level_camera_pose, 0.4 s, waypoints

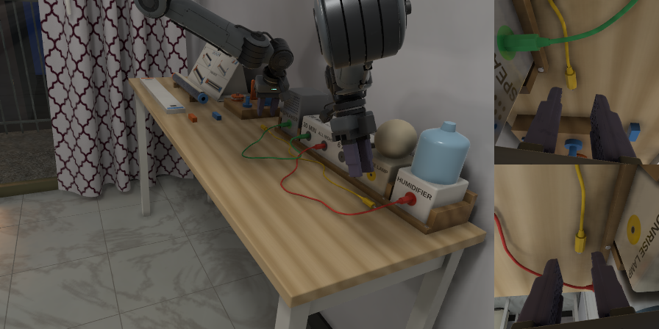R 276 335 721, 27 90 -33, 79 -1 61, 32. L 84 336 1123, -7 91 42, -98 2 -19, 32. Base. Camera 415, 3 43 90, 100 -7 0
R569584430527590467579499561032 L521584531493591542402502481032 B500500500

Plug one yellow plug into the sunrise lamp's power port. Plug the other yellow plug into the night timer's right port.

R575599426529590467590486542032 L522598539496589545411517458032
